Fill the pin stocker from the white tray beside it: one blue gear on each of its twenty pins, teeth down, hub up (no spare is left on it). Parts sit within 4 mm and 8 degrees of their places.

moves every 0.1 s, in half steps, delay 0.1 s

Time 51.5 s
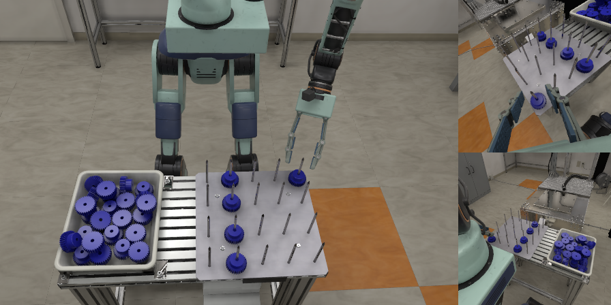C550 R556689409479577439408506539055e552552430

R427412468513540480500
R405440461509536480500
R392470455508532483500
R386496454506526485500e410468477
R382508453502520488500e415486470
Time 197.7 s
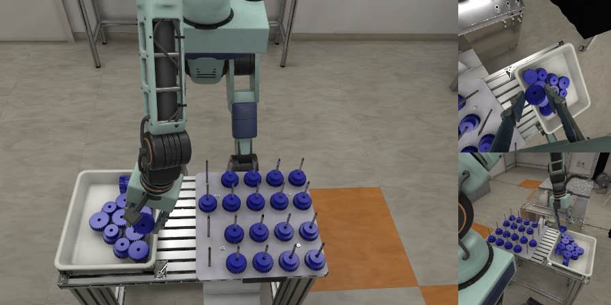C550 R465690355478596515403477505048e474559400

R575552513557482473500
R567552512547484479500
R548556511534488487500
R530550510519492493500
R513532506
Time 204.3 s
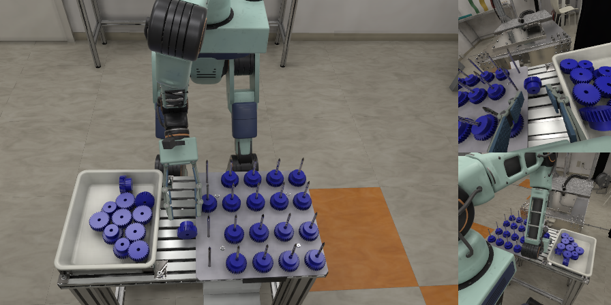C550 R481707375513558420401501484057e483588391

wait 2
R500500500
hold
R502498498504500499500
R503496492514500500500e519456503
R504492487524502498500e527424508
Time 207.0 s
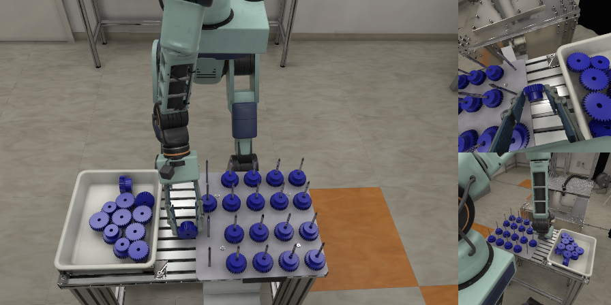C550 R483710366513582445401507487049e489565396

hold
hold
hold
hold
R500470498509508495500
R499438496520516487500
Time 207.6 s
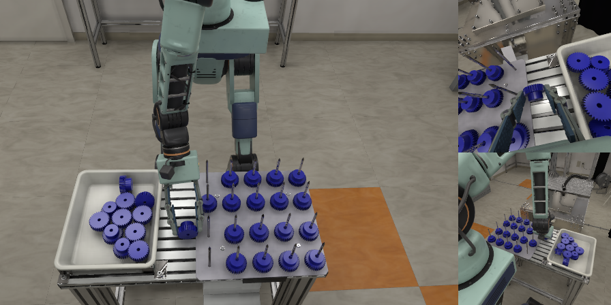C550 R483707366513583446401509490049e488562397

R501410496530522483500
R502394498536526481500
R500402502532524483500
R497422505525522488500
R499438504521522491500
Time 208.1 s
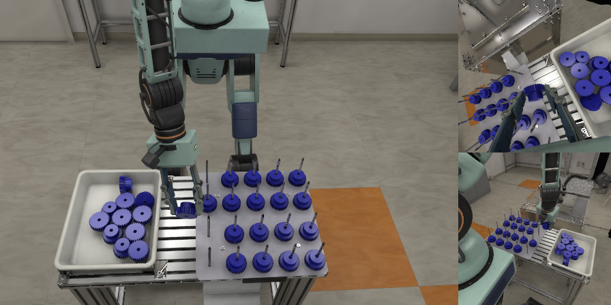C550 R483685366515593466403521514049e472537414

R501440510525526490500
R507440523531530489500
R511450537536532487500e426508543
R517468546540530482500e439520527
R515484550541530478500e443532514
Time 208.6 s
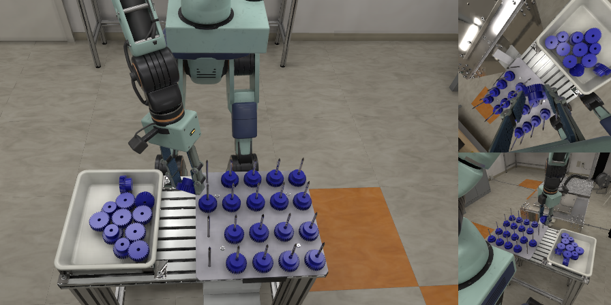C550 R485669374519598492415521549049e446534431

R516494554543530474500
R514502555544530467500
R512510557543532461500
R510520557543532459500
R510528557541532460500
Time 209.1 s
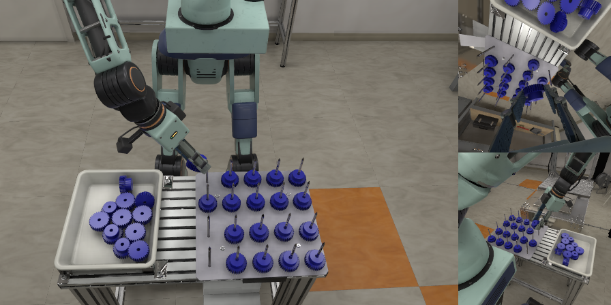C550 R488670389550584520440517578049e428550433

R512534557541534464500
R512536557539534466500e439598523
R509542547532528473500e451592521
R505546534522518483500e471570510
R503538520513510492500
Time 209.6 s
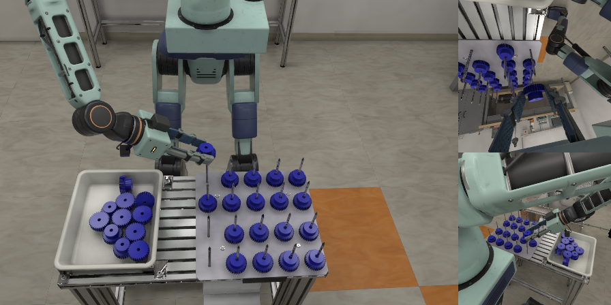C550 R491681402577558526467502594049e414574437

R503522508
hold
R500502500
hold
hold
R500518500502500500500
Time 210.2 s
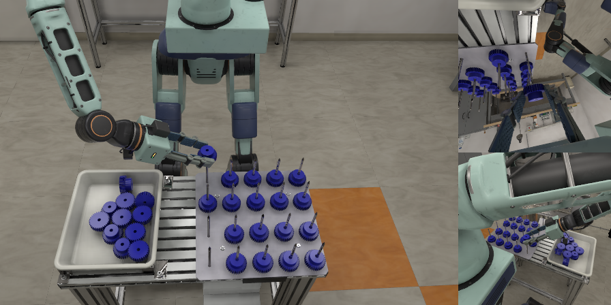C550 R491684403578557526468500595049e414577437

R498538500
R500558500
R500574500500500500500
R500586500e504574483
R500590500
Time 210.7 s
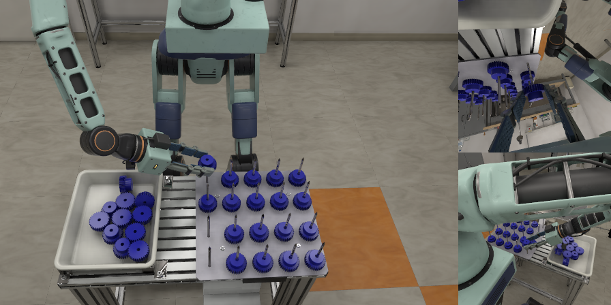C550 R491698403578556528468499595049e414592432

R500570500
R500544500498500502510
R498520500498500502508
hold
R500502500
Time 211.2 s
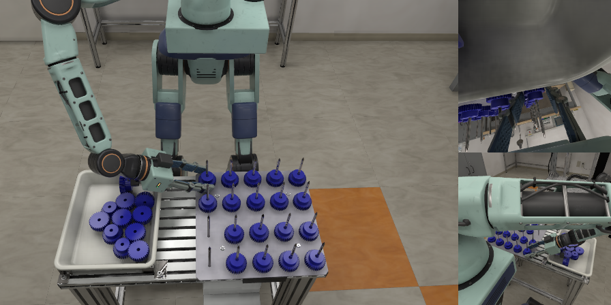C550 R491712403578556527468499595057e416600430

hold
hold
R502472500494492503500
R502438500489482508500
R502406498482472513500e511390492
R501390496478466513483e520374497
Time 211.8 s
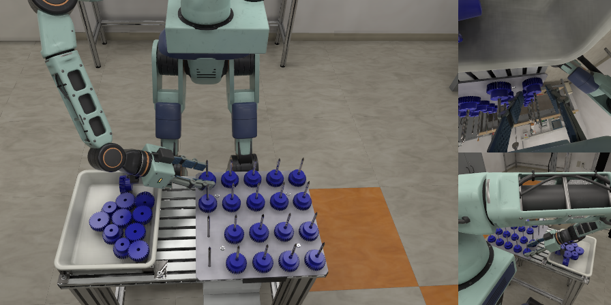C550 R491703403573562530459503591057e417586429

R492386489474460516500e530370500
R481392479472458518500
R461414465472456518500
R444438452472456516500
R428462436472456516500
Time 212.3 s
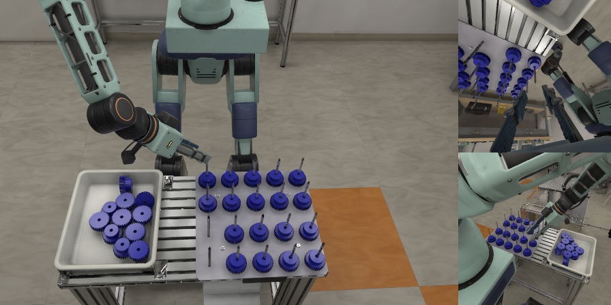C550 R485676397548581534427515567040e427556430

R415480430472456518500e517480493
R411496428472456518500
R409508429472458518500
R409518431470458519500
R411528430470458519500
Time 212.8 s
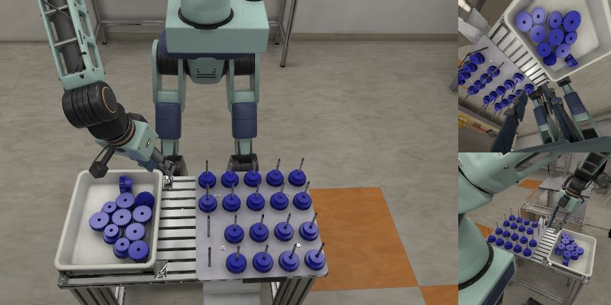C550 R462673378521595525405514527040e430553428

R413538432470460519500e495520493
R418550437472462518500e489530492
R428572448476468516500
R445588458481476511500
R466590475487484508500
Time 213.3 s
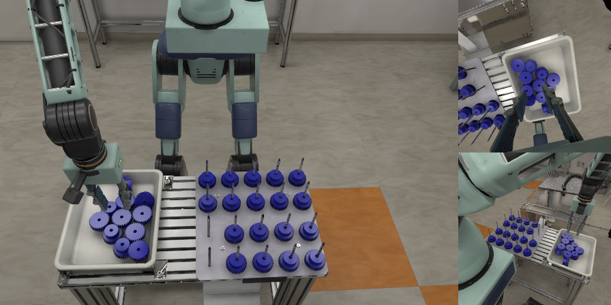C550 R440687362502600505400502491040e428563424

R482580490493492505500
R495550497
R498524500
R498508502
hold
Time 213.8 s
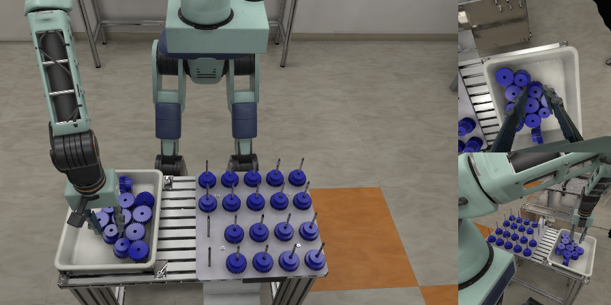C550 R437701359499600501401499485040e428570421

hold
hold
R500518500e496516499
R500534500e495528495
R500536500
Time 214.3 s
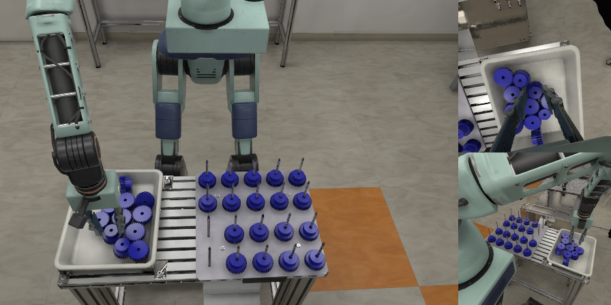C550 R437705359499600501401499485040e427573420

R500526500
R500514500
hold
hold
R500502500500500500484
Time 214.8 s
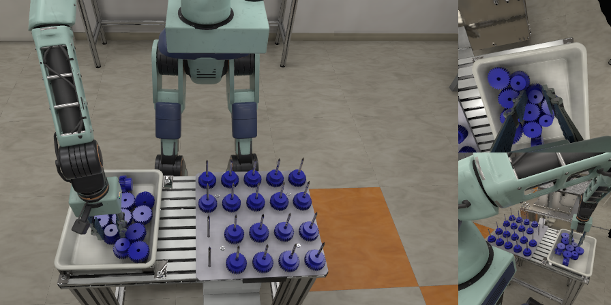C550 R437709359499600501401499485040e427576419

hold
hold
hold
hold
hold
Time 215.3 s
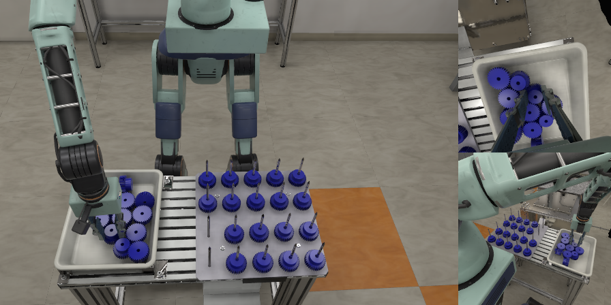C550 R437709359499600501401499485033e427576419

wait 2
R497500494
R497496490
R501472492
R511446494
R537428489
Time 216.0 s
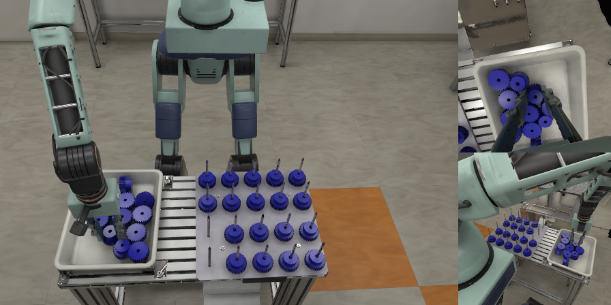C550 R437705358499600501401499485033e428572420

R566428480500502500500e527450494
R591440474500504500500e540462480
R603456471502504500500e548474471
R607464468502504500500e554480466
R608466468500504498500e554484466
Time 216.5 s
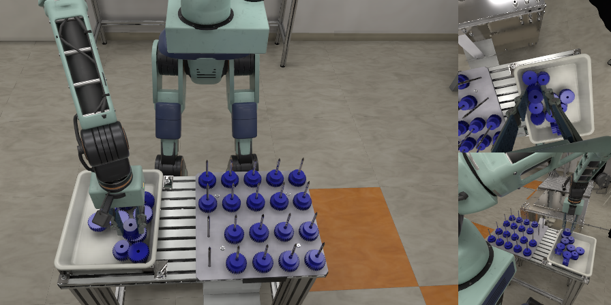C550 R459689352499600501401499488033e440562414

R607464470500504498500e554486468
R609464470500504498500e556488470
R607466468500504498500e558492471
R601470471500504498500e557496473
R578488478e545506475
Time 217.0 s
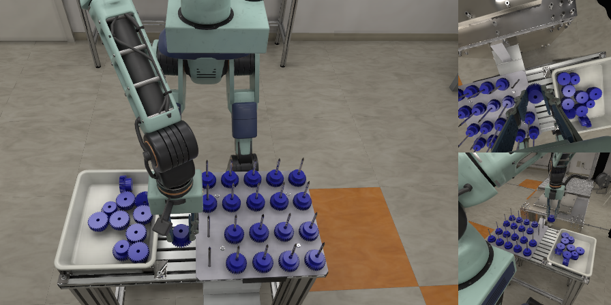C550 R485680344500600501400500492033e453559407

R554508484498502500500e531514479
R527516492e516514487
R508512497
R498506500500500498500
hold
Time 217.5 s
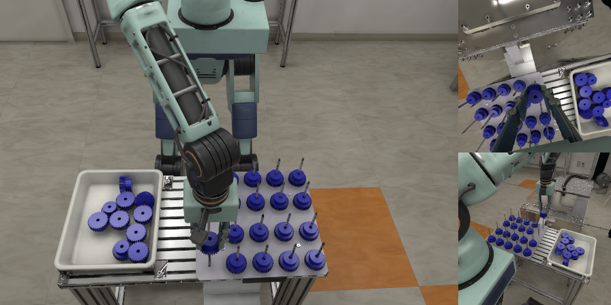C550 R498681340500600500400500493033e460562403

hold
hold
R502508498505500503500
R501520496507500505500
R502532498507500503500
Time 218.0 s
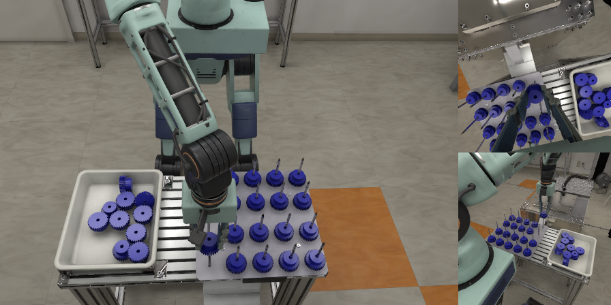C550 R498682340499600502400499493033e462564401

R500540500
R498558502
R500576500498500500500
R500582500e508554483
R500574500e502552488
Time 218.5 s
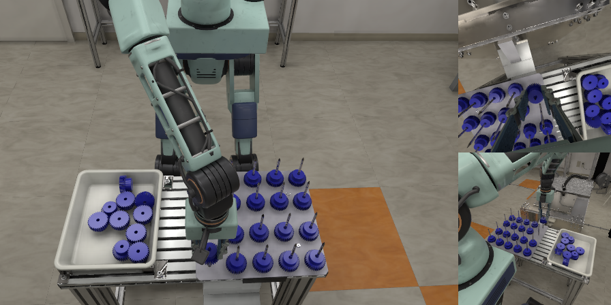C550 R498698340498600504400498493033e464576397

R498556500
R500534500498500500510
R500514500
R500504500
hold
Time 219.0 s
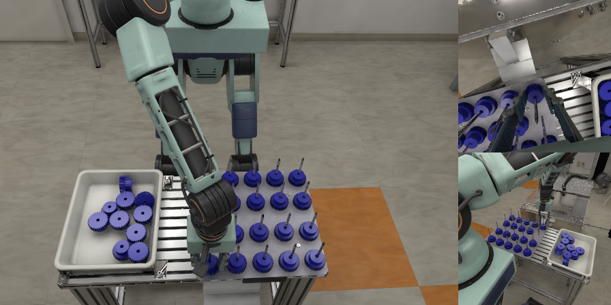C550 R498709340498600504400498493043e465582395

hold
hold
R500472500
R500438500
R500404498
R496388503502500500500e483430525
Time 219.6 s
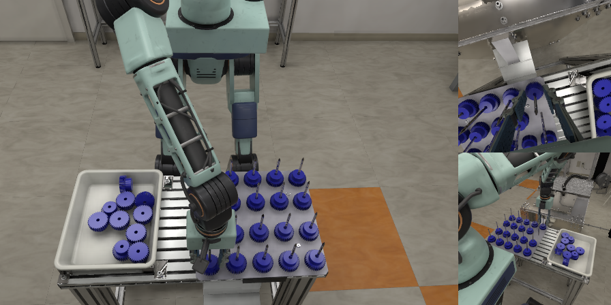C550 R498700340498600503400498494043e464572398

R477386511504502499500e471430535
R455396523506504499500e461434540
R425432537510508501500e452452541
R402472549512510500500e443474541
R389502555514512500500e437490540
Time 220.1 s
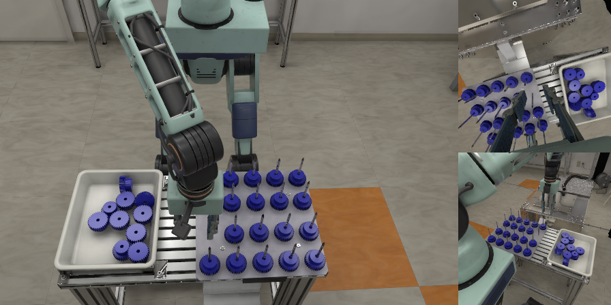C550 R485675346498600508400498498043e452557408

R389518557514512500500e440502535
R391530556512512500500e444512530
R393540556512512500500
R396548552512510500500
R398556549510510501500
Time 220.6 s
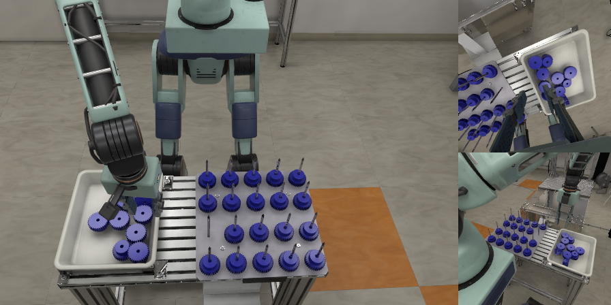C550 R456682361500598519400498509043e437561416

R404558548510510501500
R410556548510510501500e460544518
R435556538506506501500e468544513
R460552528504504501500
R482534515
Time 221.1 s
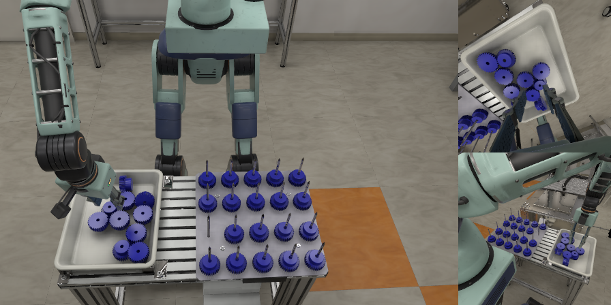C550 R434696373502596527401498516043e429570420

R495516507
hold
hold
hold
R500500500
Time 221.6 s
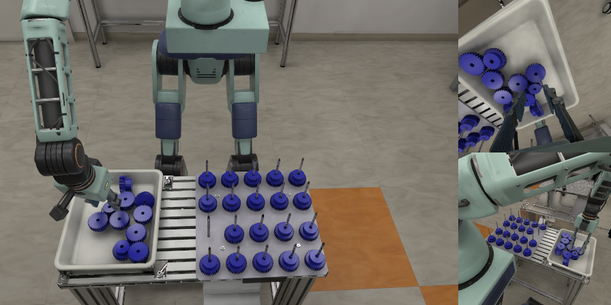C550 R432701375502596527401497517043e428573420

R500496500500502500500
R500474500496514503500
R502448498493528505500
R505434491491542507500
R509436480489552508500e509442521
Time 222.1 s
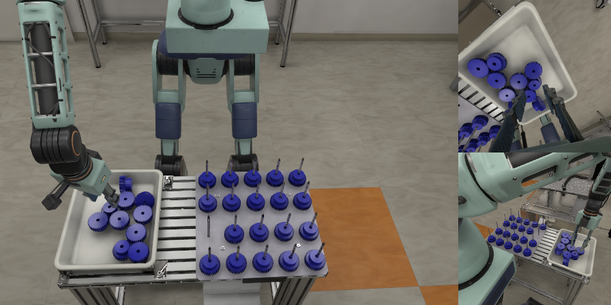C550 R432691374503597522407495536043e428564423

R513460468489556510500e513462508
R520486457489558510500
R526514444487556508500
R529532437487558510500
R531540435487558510500
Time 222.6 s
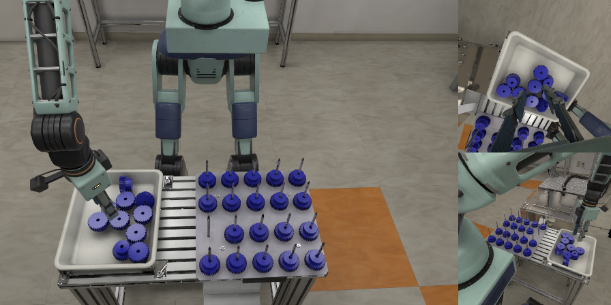C550 R438690361503600509440494580043e435560419

R531540437487552510500
R523544452489540508500
R515548467493526505500e520534471
R506534485496514503500
R501516496
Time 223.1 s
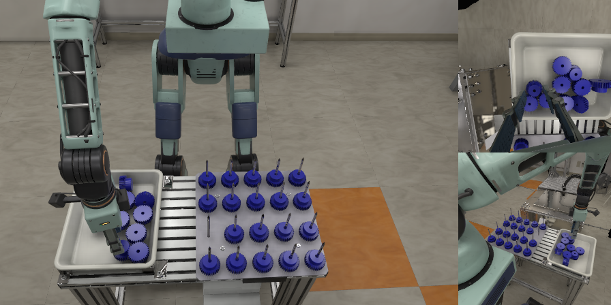C550 R444701350498600502470497595043e443567409

R498504500
hold
hold
hold
R500516500
R500532500
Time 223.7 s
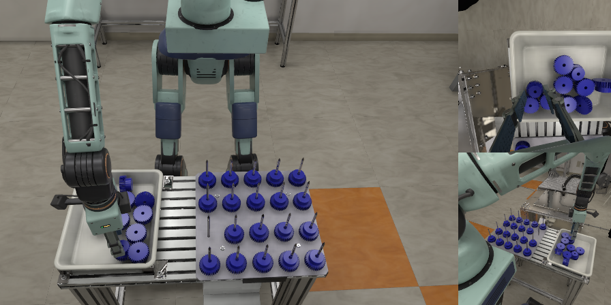C550 R443702350498600502470498595043e443568409

R500536500
R500528500
R500518500
hold
hold
